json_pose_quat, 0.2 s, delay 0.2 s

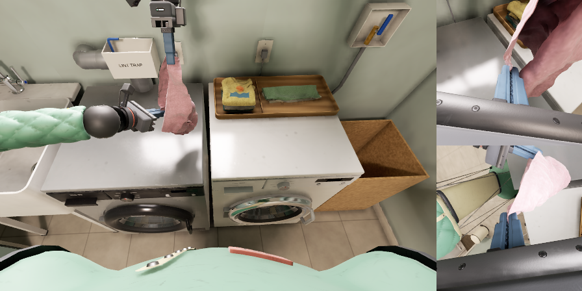R 624 130 395, -44 0 -90, 90 0 -44, 2. L 621 203 192, 66 -51 -55, -63 -78 -3, 2. Base. Head 0 56. Camera 135 6 723, 55 0 -83, 0 -100 0
{"right": {"position": [0.624, 0.130, 0.395], "rotation": [0.161, -0.689, -0.687, 0.162], "gripper": 0.002}, "left": {"position": [0.621, 0.203, 0.192], "rotation": [0.144, 0.828, -0.300, 0.451], "gripper": 0.002}, "base": [0.000, 0.000, 0.000], "head": [0.001, 0.977]}

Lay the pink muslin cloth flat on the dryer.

{"right": {"position": [0.624, 0.130, 0.391], "rotation": [0.134, -0.695, -0.693, 0.136], "gripper": 0.000}, "left": {"position": [0.618, 0.221, 0.202], "rotation": [0.127, 0.831, -0.375, 0.390], "gripper": 0.000}}
